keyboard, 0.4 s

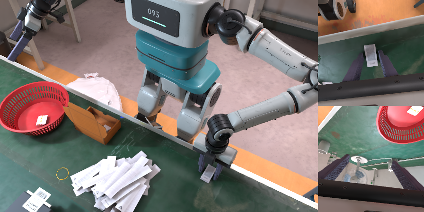R -559 609 857, -69 70 -20, 28 1 -96, 128. L 167 869 468, 0 100 0, 84 0 -55, 46. Base. Camera 881, -1 74 67, 100 1 0

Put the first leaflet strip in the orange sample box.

L> x20
